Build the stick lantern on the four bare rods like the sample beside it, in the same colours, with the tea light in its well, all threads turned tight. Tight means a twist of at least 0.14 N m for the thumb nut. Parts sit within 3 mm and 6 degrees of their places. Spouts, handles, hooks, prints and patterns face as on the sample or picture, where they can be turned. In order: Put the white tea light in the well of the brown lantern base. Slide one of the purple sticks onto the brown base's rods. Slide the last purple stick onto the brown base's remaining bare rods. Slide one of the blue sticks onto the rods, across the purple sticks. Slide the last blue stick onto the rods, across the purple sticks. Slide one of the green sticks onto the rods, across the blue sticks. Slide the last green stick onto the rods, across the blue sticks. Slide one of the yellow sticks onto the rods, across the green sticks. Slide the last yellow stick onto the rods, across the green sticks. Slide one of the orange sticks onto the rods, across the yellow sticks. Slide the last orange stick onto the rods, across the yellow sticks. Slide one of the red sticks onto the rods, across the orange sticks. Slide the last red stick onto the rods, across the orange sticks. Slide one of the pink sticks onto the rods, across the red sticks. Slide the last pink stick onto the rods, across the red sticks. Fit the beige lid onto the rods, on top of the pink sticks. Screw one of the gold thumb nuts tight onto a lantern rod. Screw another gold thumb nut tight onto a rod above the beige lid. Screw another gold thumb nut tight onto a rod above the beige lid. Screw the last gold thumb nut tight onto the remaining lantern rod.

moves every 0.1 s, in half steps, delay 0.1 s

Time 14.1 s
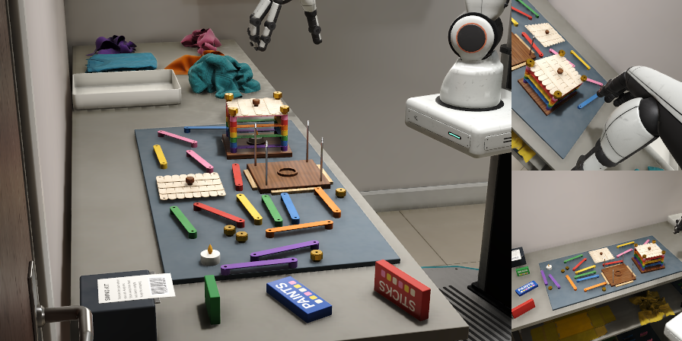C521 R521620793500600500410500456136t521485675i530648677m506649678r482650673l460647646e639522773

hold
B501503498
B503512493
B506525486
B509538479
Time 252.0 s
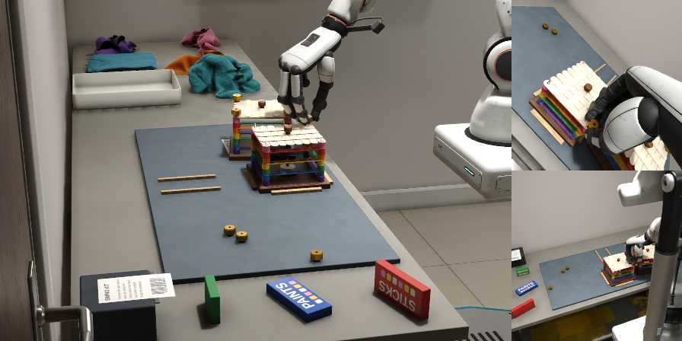C521 R529644713501600499409500458011t521549677i534581679m509582677r485561579l469559572e641523714

R503500500502538501500
R501502498502532501500
R501502498502526501500
R501500498502522501500
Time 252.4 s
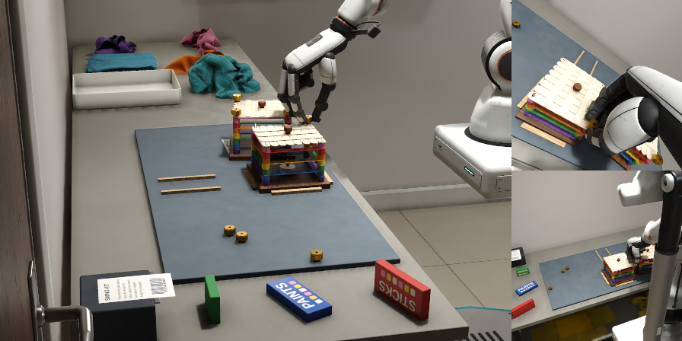C521 R530644713500600499401500486011t521549677i534581679m509582677r485561579l469559572e647524713

R501500498502522501500
R500500500501520498500
R500502500501520498500
R500502500500520500500
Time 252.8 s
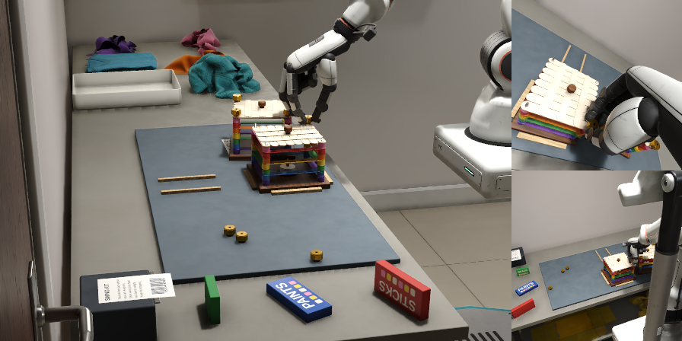C521 R530644713500600499400500503011t521550677i534581679m509582677r485561579l469559572e650524713

R501500498500522500500
R501502498501524498500
R500502500501528498500
R500502500501534498500
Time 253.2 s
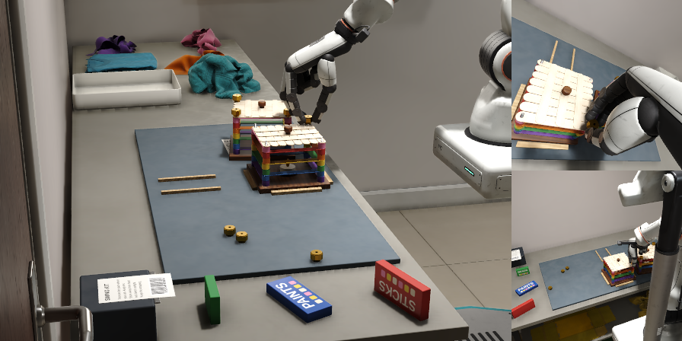C521 R530644713500600499402500519011t521550677i534581679m509582677r485561579l469559572e650524714

R500502500502542501500
R500502500502554501500
R500500500501568498500
R498502499501580498500
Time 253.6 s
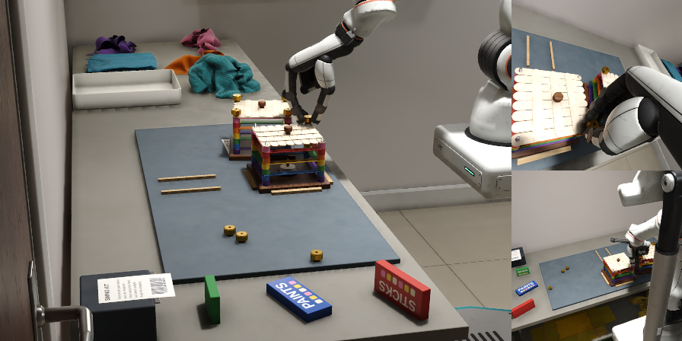C521 R530644712499600499413500548011t521549677i534581679m509582677r485561579l469559572e647524714

R497502500501592498500
R497500500501600498500
R498502499500608497500
R498502499500614497500
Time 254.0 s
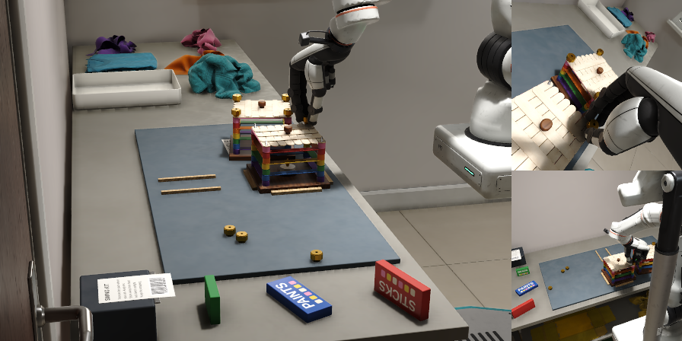C521 R529644713498600499461500592011t521549677i534581679m509582677r485561579l469559572e631524710

R498502499501616496500
R497502500498614496500
R499502502497614498500
R499500502497614498500
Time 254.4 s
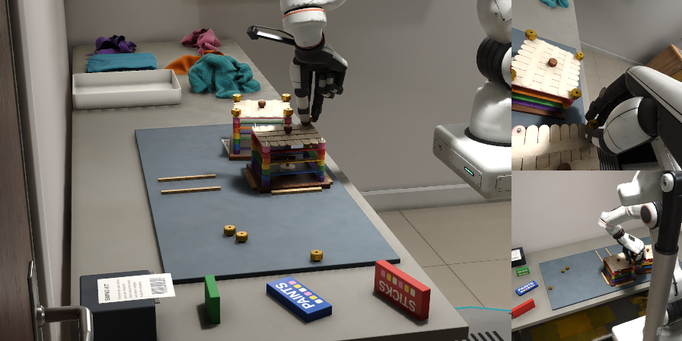C521 R529645713498600501544500590011t521550677i534581679m509582677r485561579l469559572e608531704

R499502502497614498500
R500502503497614498500
R502500501497614500500
R502500501497614500500
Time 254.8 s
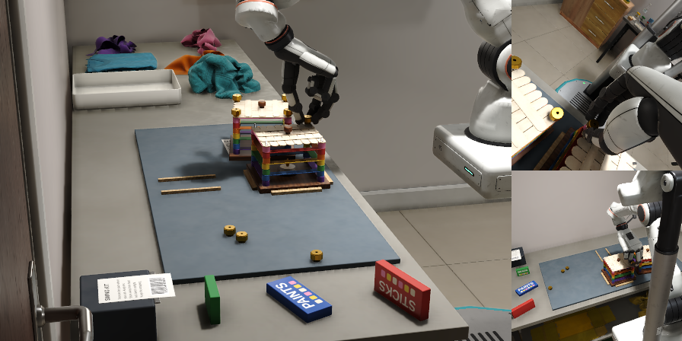C521 R529645713499600502596500526011t521550677i534581679m509582677r485561579l469559572e593538709

R502500501496612499500
R500500503494596501500
R502500501496552502500
hold
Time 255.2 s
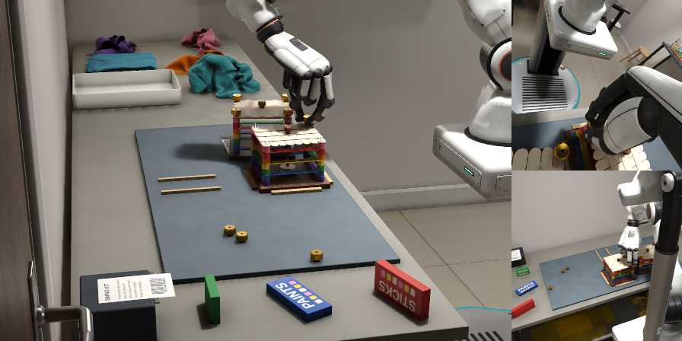C521 R529645713501600502586500449011t521550677i534581679m509582677r485561579l469559572e591539718

hold
R501500498496496502500t503517494i498490496m499494497
R501500498497492500500t501507498i499496499m500497499
R501500498499490502500t500499500i500501500m500501500
